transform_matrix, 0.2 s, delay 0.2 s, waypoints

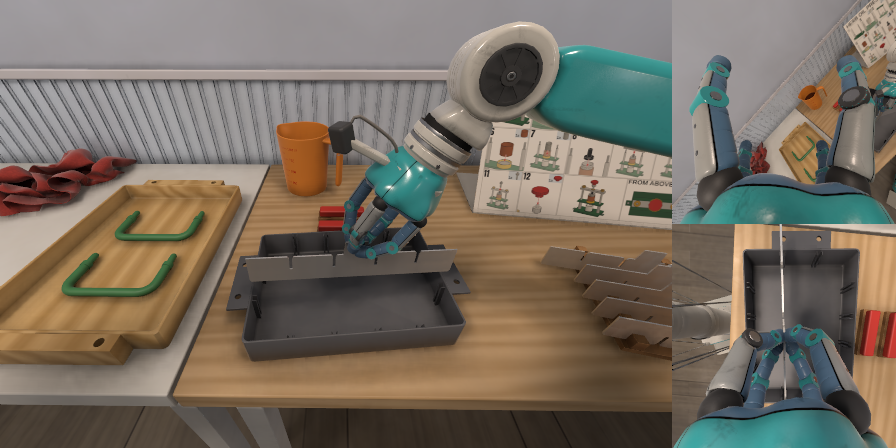R 385 -141 133, 13 48 -87, 52 -78 -35, 0, tips 0 -6 122, 7 0 122, 0 7 123, -6 0 123. L 420 136 588, 69 -67 -29, -65 -74 16, 126, tips 0 73 123, 73 0 123, 0 -73 123, -73 0 123. Base. Head -20 38. Camera 157 -29 363, 74 -27 -62, -34 -94 0
right matrix: 0.845 0.519 0.133 0.385 0.402 -0.778 0.482 -0.141 0.353 -0.354 -0.866 0.133; gripper: 0.000; thumb: 0.000 -0.006 0.122; index: 0.007 0.000 0.122; middle: 0.000 0.007 0.123; ring: -0.006 0.000 0.123
left matrix: 0.319 -0.652 0.687 0.420 -0.082 -0.742 -0.666 0.136 0.944 0.156 -0.290 0.588; gripper: 0.126; thumb: 0.000 0.073 0.123; index: 0.073 0.000 0.123; middle: 0.000 -0.073 0.123; ring: -0.073 0.000 0.123
base: 0.000 0.000 0.000
head: -0.349 0.665

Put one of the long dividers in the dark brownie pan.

right matrix: 0.844 0.519 0.135 0.385 0.401 -0.778 0.484 -0.137 0.356 -0.355 -0.865 0.122; thumb: 0.000 0.020 0.100; index: -0.028 0.000 0.086; middle: 0.000 -0.031 0.082; ring: 0.030 0.000 0.082
left matrix: 0.318 -0.653 0.687 0.419 -0.082 -0.741 -0.666 0.136 0.944 0.156 -0.290 0.588
base: 0.000 0.000 0.001
head: -0.348 0.664
